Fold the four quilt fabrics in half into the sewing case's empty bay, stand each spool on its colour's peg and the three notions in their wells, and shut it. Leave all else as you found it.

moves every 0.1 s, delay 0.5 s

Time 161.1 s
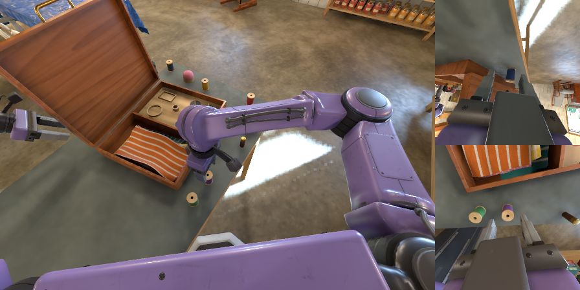C558 R493626308500600500542500591054e576573317 L364632350558574534450500586054e375564264

R500517500 L524505522
R500519500 L523509521
R501521500 L523513519
R501523500 L521519516
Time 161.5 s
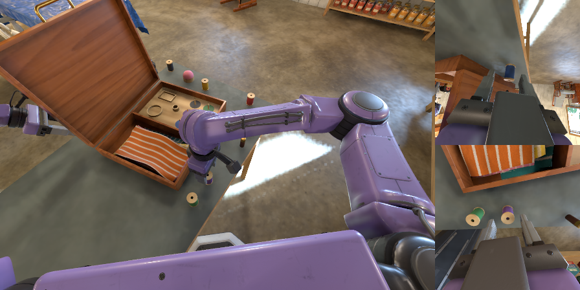C558 R493631308500600499542501591054e576575317 L371632356558574534450500587054e377564268

R501523500e502517497 L520521514500500500500
R500519500 L516519510
R500515500 L513515507
R500509500 L507509504
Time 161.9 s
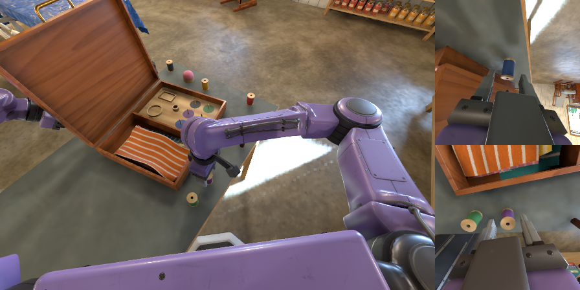C558 R493636308500600499542501591054e576580316 L378634363558574534450500587054e380564273

hold
hold
hold
R500500500500500501495 L501500500500500500495
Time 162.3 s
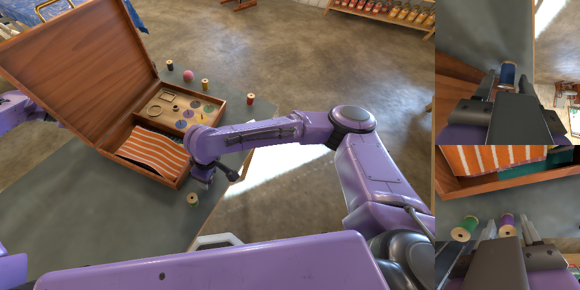C558 R493643308500600499542501591054e577585315 L385641368558574533450500587054e384568278

hold
R500500500500500500495 L500500500500500500495
hold
R500500499500500500495 L500500500500500500495
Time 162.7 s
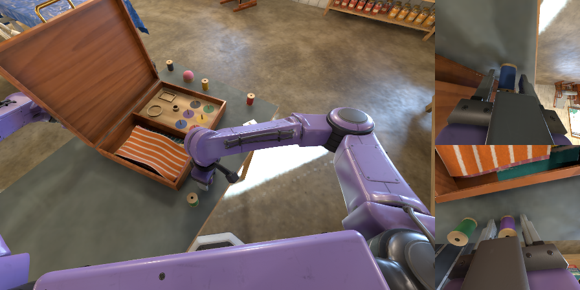C558 R493645308500600499542501591054e577586315 L386643369558574534450500587054e385569279

hold
R500499500500500500495 L501500500500500501495
hold
R500500500500500500495 L500499500500500500495
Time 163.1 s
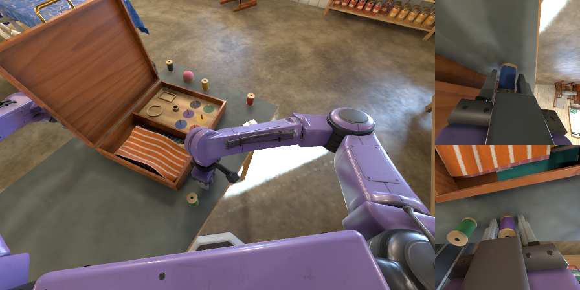C558 R493645308500600499542501591044e577586315 L386643369558574534450500587044e385569279

hold
R500500500500500500495 L500499500500500500495
hold
hold
